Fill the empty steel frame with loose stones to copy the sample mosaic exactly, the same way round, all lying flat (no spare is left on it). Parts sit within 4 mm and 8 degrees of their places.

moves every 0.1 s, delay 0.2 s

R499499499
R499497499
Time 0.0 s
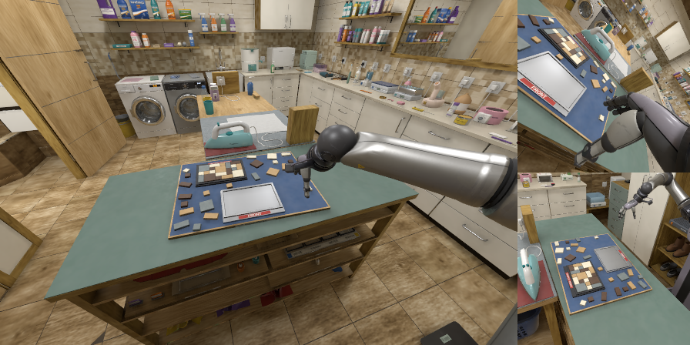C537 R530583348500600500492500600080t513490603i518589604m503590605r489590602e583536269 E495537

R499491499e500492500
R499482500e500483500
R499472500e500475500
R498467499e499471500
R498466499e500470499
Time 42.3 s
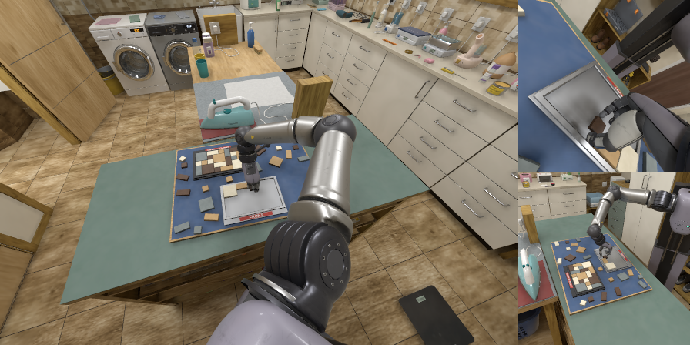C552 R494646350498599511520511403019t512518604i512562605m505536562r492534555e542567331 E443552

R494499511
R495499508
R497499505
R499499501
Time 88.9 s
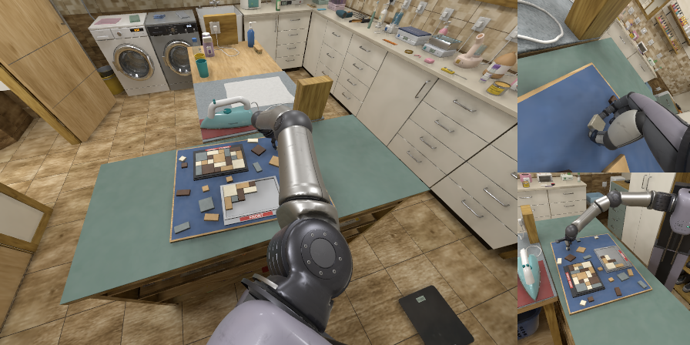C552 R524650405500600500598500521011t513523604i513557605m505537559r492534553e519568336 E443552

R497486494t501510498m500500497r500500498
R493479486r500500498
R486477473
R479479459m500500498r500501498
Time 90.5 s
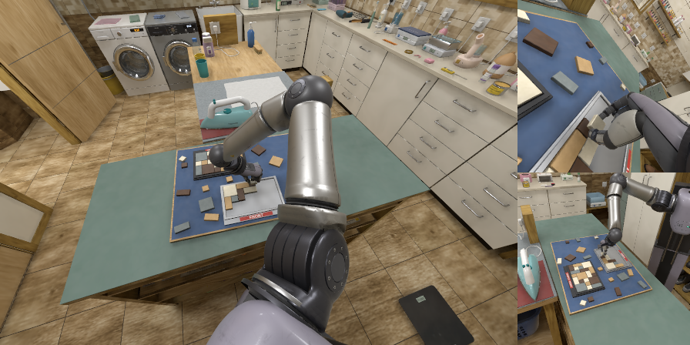C552 R489641343500600501598500521011t513523604i512556605m505538553r492536548e519546331 E443552

R482504465
R490503479
hold
hold
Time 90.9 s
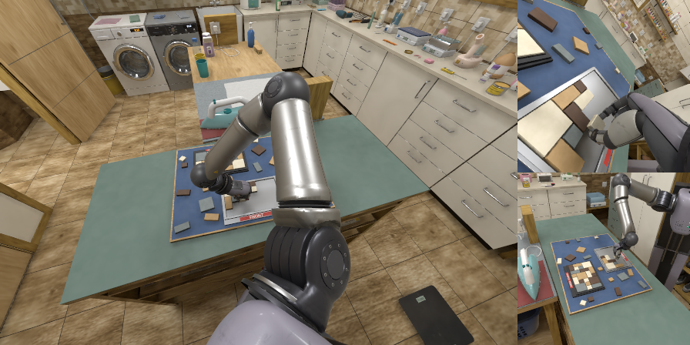C552 R483642330500600501598500521011t513523604i512556605m505538553r492536548e510545331 E443552

hold
hold
R499505499
R499511499
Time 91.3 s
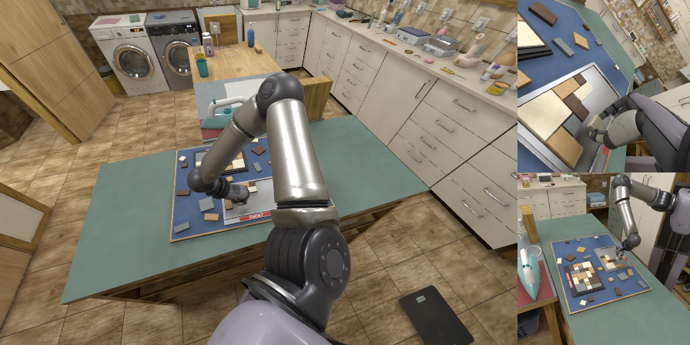C552 R482642329500600500598500521011t513523604i512556605m505538553r492536548e509545331 E443552

R500514499
R500513499
R500509499
R500507499
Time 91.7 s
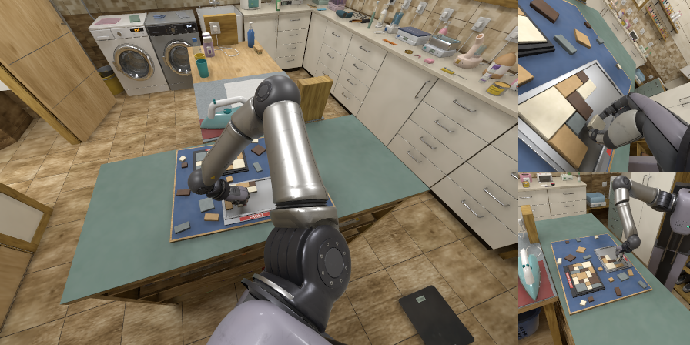C552 R482646329500600500598500521011t513523604i512556605m505538553r492536548e507547331 E443552

hold
hold
hold
hold
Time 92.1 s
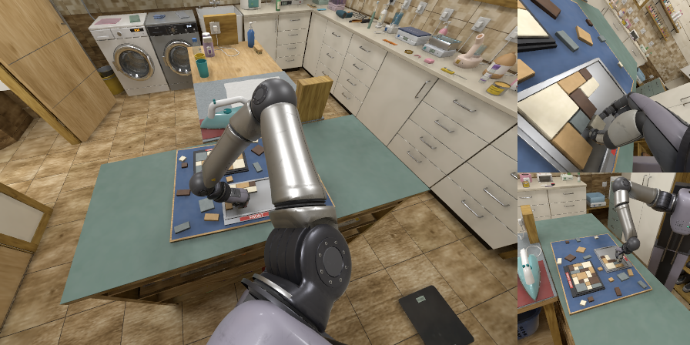C552 R482648329500600500598500521011t513523604i512556605m505538553r492536548e506548331 E443552

Rt501505499i501495499
Rt499500500i500499500
Rt500498500i500502500
Rt500497500i500503500
Rt500496500i500504500
Rt500497500
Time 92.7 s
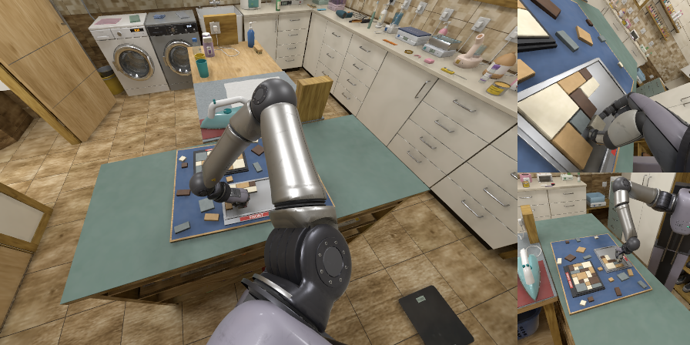C552 R482648330500600500598500521014t512521604i512558605m505538553r492536548e506548331 E443552

Ri500501500
Rt500498500i500499500
R501498498499500503500
R502496496498500508500
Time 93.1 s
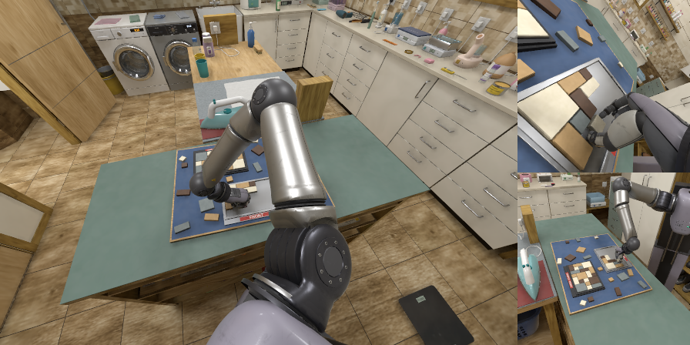C552 R482648330500600500598500521017t512519604i512561605m505538553r492536548e506548331 E443552

R503495495497500513500
R503494495496500517500i500501500m500499504r500499503
R499495496497500515500t500499500m500500505r500498505
R494497497498500511500m500500505r500498505
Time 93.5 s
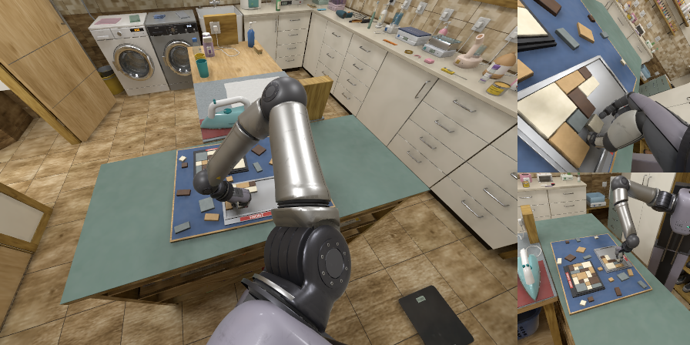C552 R483646329489599498597511521018t512518604i512560605m505537554r492535548e515547332 E443552

R489498498i500501500m500500505r500499505
R485499499m500499504
R485499499m500500502
R487500499m500500502
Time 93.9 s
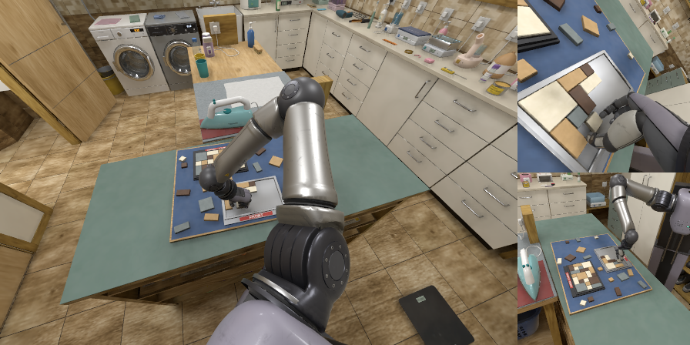C552 R480646328480598496596521520019t512517604i512561605m506537560r492533554e519548332 E443552

R489499499
hold
R498498499
R503497500
